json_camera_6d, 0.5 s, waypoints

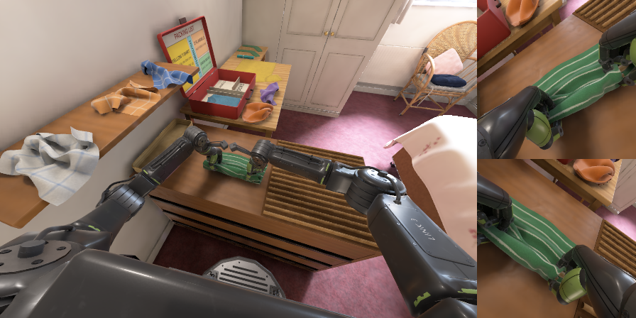R 47 79 715, -22 81 54, 24 -49 84, 2, tips 19 34 120, 18 59 122, 6 45 62, -10 43 56, -22 42 51. L -100 45 742, 2 87 49, -32 47 -82, 0, tips 16 -37 110, 19 -54 110, 7 -43 69, -10 -40 64, -21 -39 59. Base. Head 12 50. Camera 1315, 0 -64 -77
{"right": {"position": [0.047, 0.079, 0.715], "rotation": [-0.947, -0.311, 0.084, 0.236, -0.492, 0.838], "gripper": 0.002, "thumb": [0.019, 0.034, 0.120], "index": [0.018, 0.059, 0.122], "middle": [0.006, 0.045, 0.062], "ring": [-0.010, 0.043, 0.056], "little": [-0.022, 0.042, 0.051]}, "left": {"position": [-0.100, 0.045, 0.742], "rotation": [0.946, 0.142, -0.293, -0.325, 0.468, -0.822], "gripper": 0.000, "thumb": [0.016, -0.037, 0.110], "index": [0.019, -0.054, 0.110], "middle": [0.007, -0.043, 0.069], "ring": [-0.010, -0.040, 0.064], "little": [-0.021, -0.039, 0.059]}, "base": [0.000, 0.000, 0.000], "head": [0.208, 0.872]}

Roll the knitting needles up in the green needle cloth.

{"right": {"position": [0.039, 0.096, 0.701], "rotation": [-0.941, -0.322, 0.108, 0.219, -0.334, 0.917], "gripper": 0.000, "thumb": [0.018, 0.043, 0.117], "index": [0.018, 0.051, 0.119], "middle": [0.006, 0.045, 0.063], "ring": [-0.011, 0.043, 0.055], "little": [-0.021, 0.041, 0.051]}, "left": {"position": [-0.107, 0.063, 0.728], "rotation": [0.953, 0.128, -0.273, -0.300, 0.306, -0.904], "gripper": 0.000, "thumb": [0.018, -0.044, 0.106], "index": [0.020, -0.049, 0.107], "middle": [0.006, -0.043, 0.072], "ring": [-0.010, -0.041, 0.064], "little": [-0.021, -0.039, 0.058]}, "base": [0.000, 0.000, 0.000], "head": [0.206, 0.872]}
